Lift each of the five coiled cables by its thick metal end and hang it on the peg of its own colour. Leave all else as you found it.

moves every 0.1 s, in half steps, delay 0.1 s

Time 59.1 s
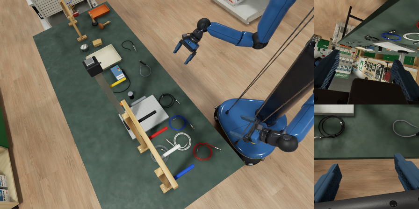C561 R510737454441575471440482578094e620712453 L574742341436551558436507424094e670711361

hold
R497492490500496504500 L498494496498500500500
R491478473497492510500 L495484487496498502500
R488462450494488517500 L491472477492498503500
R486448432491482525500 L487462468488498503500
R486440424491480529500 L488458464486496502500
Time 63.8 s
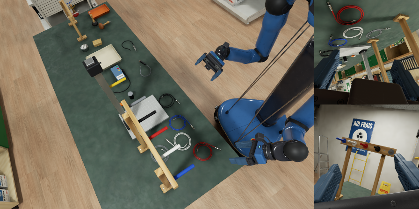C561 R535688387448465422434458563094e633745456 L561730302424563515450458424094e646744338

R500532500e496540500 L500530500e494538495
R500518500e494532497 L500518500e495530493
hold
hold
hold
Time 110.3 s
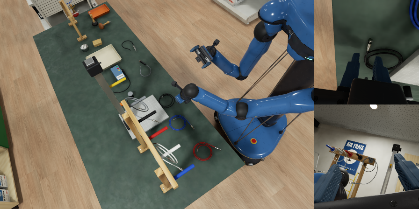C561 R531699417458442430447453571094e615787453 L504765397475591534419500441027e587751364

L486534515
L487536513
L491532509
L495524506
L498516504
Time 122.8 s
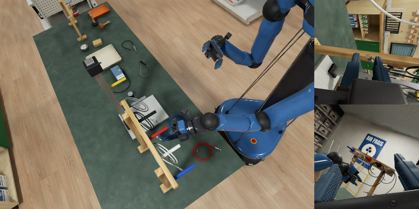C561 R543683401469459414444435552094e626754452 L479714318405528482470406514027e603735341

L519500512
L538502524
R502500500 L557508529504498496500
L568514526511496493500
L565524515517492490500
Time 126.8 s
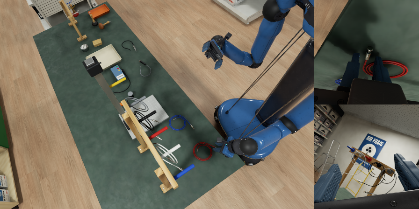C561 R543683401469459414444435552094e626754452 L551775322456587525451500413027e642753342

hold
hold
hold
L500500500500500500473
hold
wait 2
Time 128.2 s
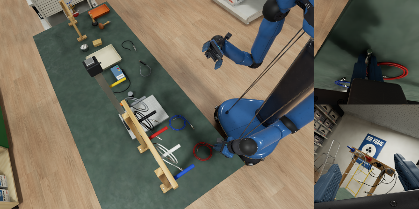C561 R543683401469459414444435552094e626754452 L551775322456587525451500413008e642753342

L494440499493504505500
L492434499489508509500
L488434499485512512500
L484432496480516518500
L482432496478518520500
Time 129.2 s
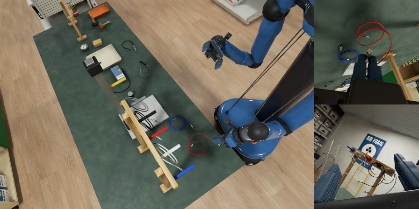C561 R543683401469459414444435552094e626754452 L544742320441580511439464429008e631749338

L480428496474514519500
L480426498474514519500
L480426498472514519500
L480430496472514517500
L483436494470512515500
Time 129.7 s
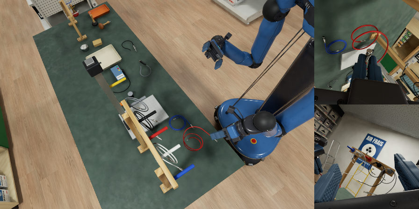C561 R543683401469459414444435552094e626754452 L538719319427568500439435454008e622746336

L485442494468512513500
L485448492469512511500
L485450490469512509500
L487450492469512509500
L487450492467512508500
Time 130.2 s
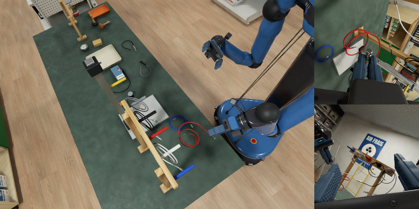C561 R543683401469459414444435552094e626754452 L533704317419558491443419483008e614741335

L485450490465510506500
L485450490465508506500
L487450492467508506500
L487450492467510504500
L485450490466508502500
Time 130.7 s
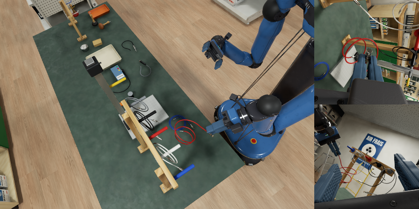C561 R543683401469459414444435552094e626754452 L529690315415549481448416516008e606736334

L485448490466508502500
L485448490466506502500
L487446490464506502500
L487446492464506500500
L485446490466504498500
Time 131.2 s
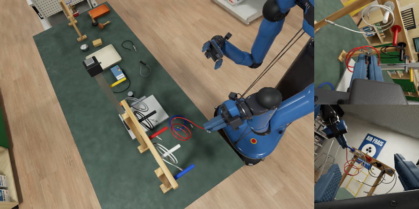C561 R543683401469459414444435552094e626754452 L525676312413540473452426547008e597729334

L485446490466504498500
L487446490464504498500
L487446490464504496500
L487450492468502494500
L489454493472502495500
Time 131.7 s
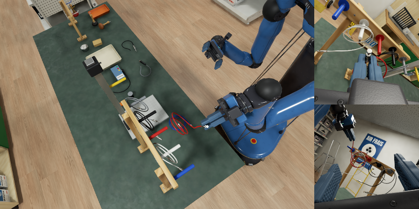C561 R543683401469459414444435552094e626754452 L521661310412532464452448571008e589720334

L491462495476502495500
L492470495480502496500
L496480496488500499500
L498488498494500499500
L498494500496500500500
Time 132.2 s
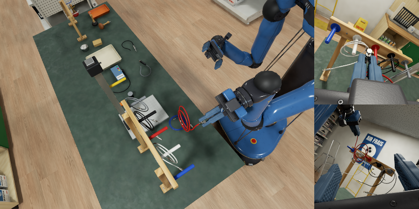C561 R543683401469459414444435552094e626754452 L519652308413529460451465580008e584713335

L500498500
hold
hold
hold
hold
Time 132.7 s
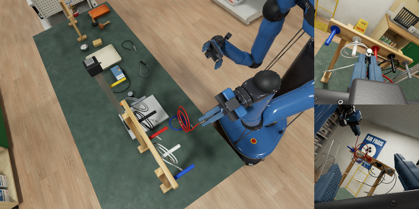C561 R543683401469459414444435552094e626754452 L518651308413528459451467581008e584713335

hold
hold
hold
L490500497
L481500492
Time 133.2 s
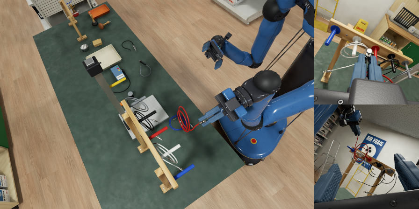C561 R543683401469459414444435552094e626754452 L518651308413528459451467581008e584713335

L469500486
L462500482
L458500479
L456500479
L454500477
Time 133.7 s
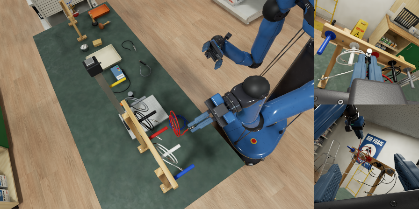C561 R543683401469459414444435552094e626754452 L508651303413528459451467581008e583711333

L453498473
L453500473
L454504477502502502500
L459514489507502507500
L467528506513504510500
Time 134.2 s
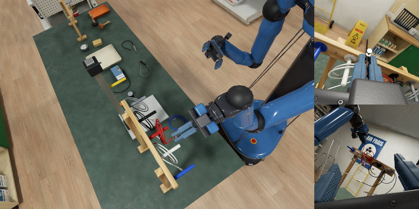C561 R543683401469459414444435552094e626754452 L495652296413528460452465580008e581707330

L479544528521506512500
L492556539526506515500
L507568541531504514500
L518574536533504508500
L527578529536504504500
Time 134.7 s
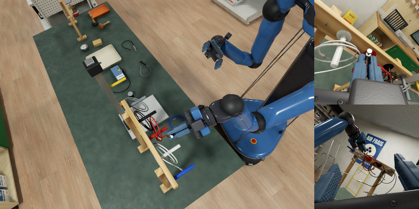C561 R543683401469459414444435552094e626754452 L492665303409525469460445573008e587717333

L530580523536504502500
L526580515536504502500
L519578508536502504500
L510576499535500508500
L507576495537498508500
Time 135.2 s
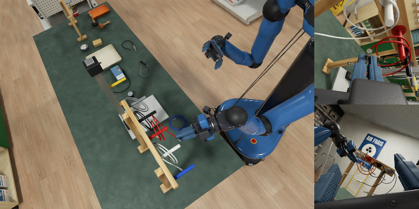C561 R543683401469459414444435552094e626754452 L499689309406530482465420548008e601732334

L505574494537498508500
L505574494535498508500
L505572494533498510500
L505566492531498510500
L505548494523498507500
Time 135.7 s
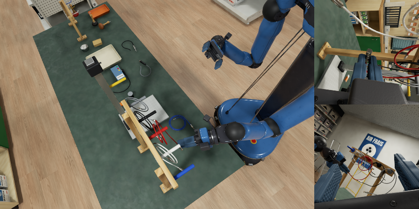C561 R543683401469459414444435552094e626754452 L500710307404527490472406517008e615742335

L504528496516498504500
L502512498
hold
hold
hold
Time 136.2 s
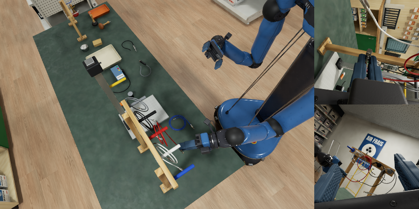C561 R543683401469459414444435552094e626754452 L500715307404525491474404507008e620744336

L500500500
L500500500500500500519
hold
hold
hold
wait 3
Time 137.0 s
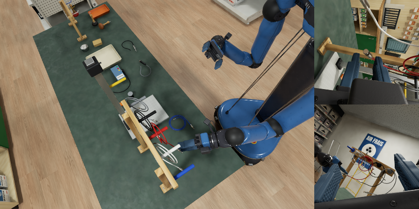C561 R543683401469459414444435552094e626754452 L500715307404525491474404507027e620744336

hold
hold
hold
L509500507500500498500
L522504519502500496500
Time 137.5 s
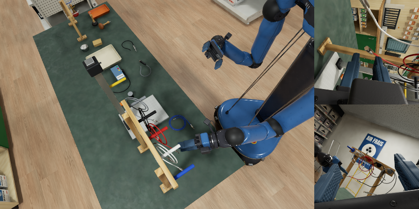C561 R543683401469459414444435552094e626754452 L501715307404525491474404507027e620744336

L533512530505500492500
L538522537510498487500
L532532540514496479500
L520542536519496474500
L512546536521494470500
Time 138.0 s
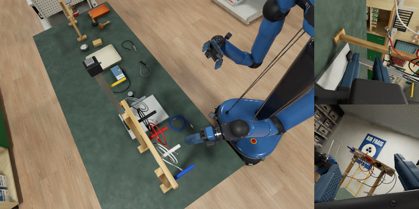C561 R544683401469458414444435552094e626754452 L509721316408538492462408498027e624747339

L510548535521494470500
L512548538519496470500
L514546536520494468500
L512544536522494468500
L512546536521496470500
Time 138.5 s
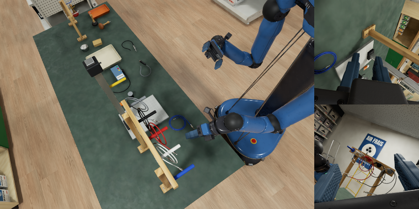C561 R543683401469459414444435552094e626754452 L512735326423564498438425478027e620746342

L514546538521496470500
L514544538521494470500
L514544538519494470500
L514544538519494470500
L514542538521494470500
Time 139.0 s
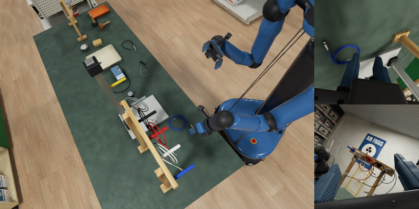C561 R543683401469459414444435552094e626754452 L516747336444582509422451461027e615743343

L514542538521496470500
L514542538521496470500
L516542540521494470500
L514538538519494472500
L513532532517496476500
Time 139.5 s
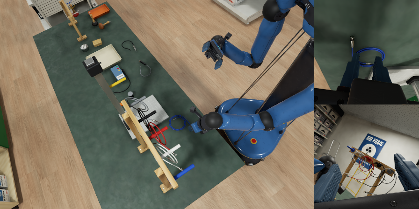C561 R543683401469459414444435552094e626754452 L520760347468592525415484450027e610740343

L511524523514498481500
L508516515510498487500
L503506508505498492500
hold
hold
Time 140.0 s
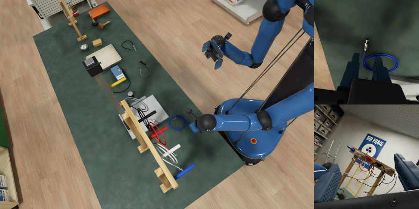C561 R543683401469459414444435552094e626754452 L522764352480592533415500447027e608739343

L500500500
hold
L500506504
L497516510
L492526515500498500500
L492534519
L492536517500498500500
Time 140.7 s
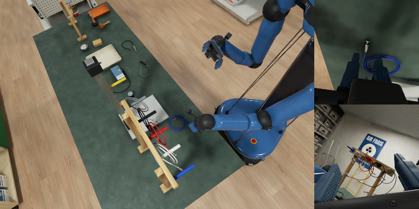C561 R543683401469459414444435552094e626754452 L521767353480592533415500447027e608739344

L494534513
L497526508
L500518504
L500510502
hold
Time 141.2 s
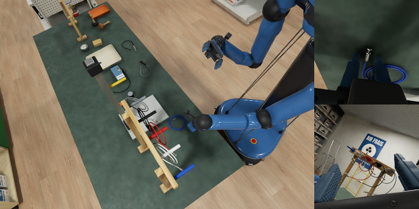C561 R543683401469459414444435552094e626754452 L519776357480592532416500446027e609740346

hold
L500500500500500500473
hold
hold
hold
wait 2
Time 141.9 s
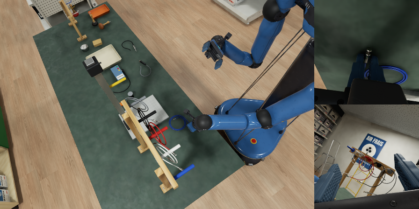C561 R543683401469459414444435552094e626754452 L519776357479592532416500446009e609740346

hold
hold
L500484500
L500468500
L498450502500502504500
L496438502497506508500
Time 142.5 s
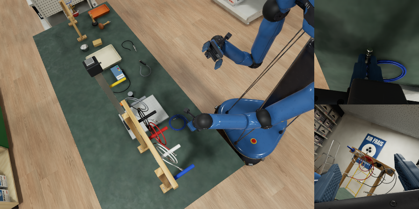C561 R543683401469459414444435552094e626754452 L519772357479592532416500446008e608739346

L492432503495510511500
L487430505494514517500
L483430504493518523500
L481430504491520525500
L481430504489520527500
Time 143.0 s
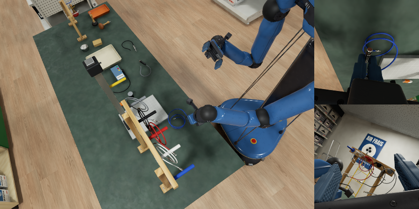C561 R543683401469459414444435552094e626754452 L516753358468590530411483457008e606737346

L481430504489520527500
L481428506489520527500
L481428506489520527500
L481426506487518529500
L483426506487518529500
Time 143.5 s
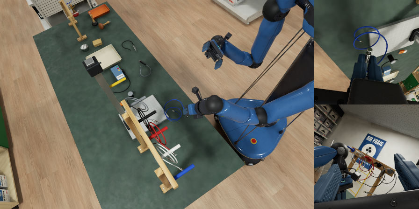C561 R543683401469459414444435552094e626754452 L511733359451583528413456478008e602735347

L484426502487518527500
L486426496485518526500
L494430483483514528500
L501434470481512528500
L511442453479508526500
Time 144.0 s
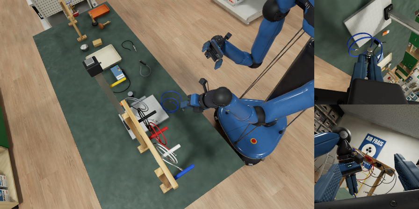C561 R543683401469459414444435552094e626754452 L508713357435572525426433500008e598732347

L517446440477506526500
L522450434475504525500
L524450430473502523500
L524450428471500521500
L524448430471500521500
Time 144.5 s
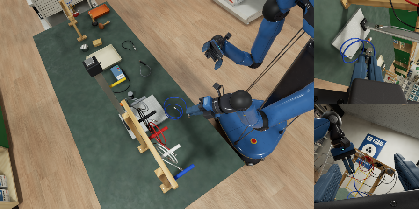C561 R543683401469459414444435552094e626754452 L513698340420559513444420521008e600732341

L526448430471498521500
L526450428470498519500
L526450428470496517500
L526448428468496517500
L526448428468494515500
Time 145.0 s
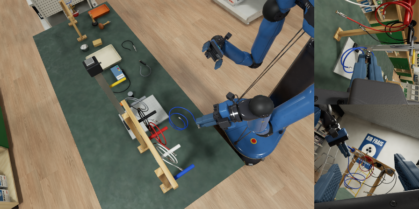C561 R543683401469459414444435552094e626754452 L520684320411545496458421543008e601732333

L526448428468494513500
L528450429467492510500
L528450427467492510500
L528448427467490508500
L528448427465490506500
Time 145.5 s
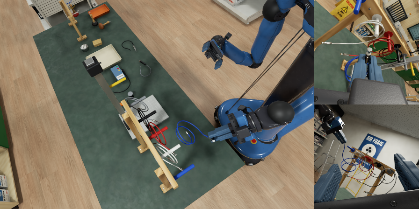C561 R543683401469459414444435552094e626754452 L528670300408531478462434565008e602729324

L528448429465490504500
L530450429468488502500
L528454433470488501500
L525456438472490499500
L522464450476490497500
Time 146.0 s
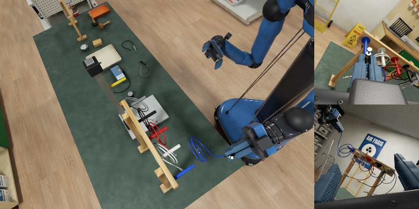C561 R543683401469459414444435552094e626754452 L535658282410521462457454577008e601724313

L516472462482492498500
L511480475488496501500
L508488487494498499500
L505496494498498500500
hold
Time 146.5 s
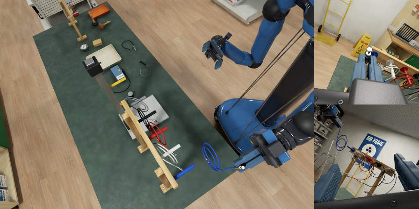C561 R543683401469459414444435552094e626754452 L540651273413516454451467581008e602720308

hold
hold
hold
hold
hold
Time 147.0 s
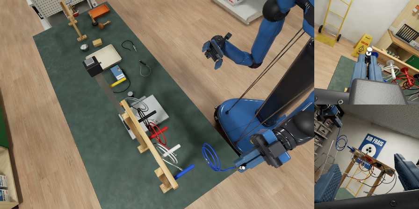C561 R543683401469459414444435552094e626754452 L540651273413516454451466581008e602720308

hold
hold
hold
hold
L491496495
L481494490
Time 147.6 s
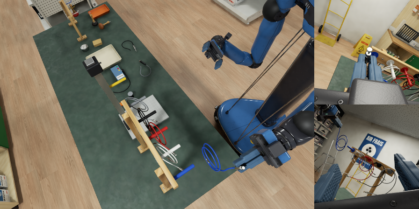C561 R543683401469459414444435552094e626754452 L539651272413516454451466581008e602720308

L472494485
L464492480
L460492477
L458494477
L455494475
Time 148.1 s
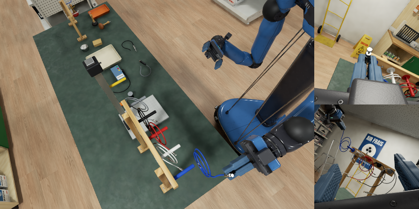C561 R543683401469459414444435552094e626754452 L530649267413516454451466581008e599717307

L453498473
L455502475502500502500
L456508481504500504500
L458524497509502507500
L462540514515504512500
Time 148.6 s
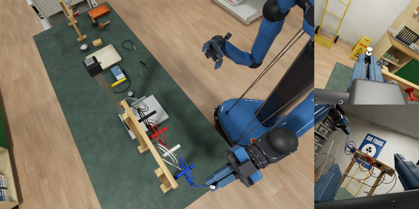C561 R543683401469459414444435552094e626754452 L517651261412516455452464580008e596714307

L469554525521506514500
L475564529527506513500
L481572524531506510500
L488576517533506508500
L495578509536504504500
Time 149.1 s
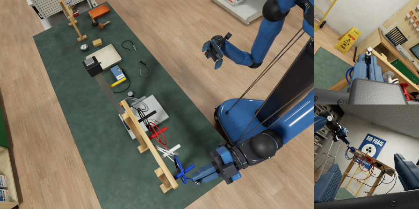C561 R543683401469459414444435552094e626754452 L509668267409516463461441570008e601723313

L500580502536502502500
L500580498536502504500
L502580496536502506500
L504578496536500506500
L505578494535498508500
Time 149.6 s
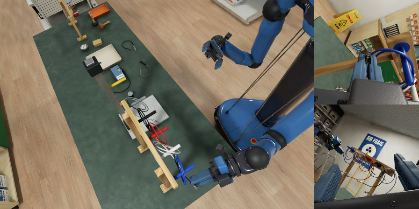C561 R543683401469459414444435552094e626754452 L509688267407522471465420549008e609732316

L505578492535498510500
L505580492535498508500
L505576494535498508500
L505570494531498508500
L504552496523498507500
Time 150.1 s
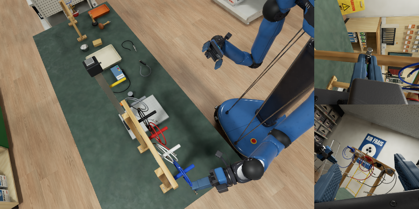C561 R543683401469459414444435552094e626754452 L510712265406524477473405515008e619740320

L504530498516498504500
L502514500
L500504500
hold
hold
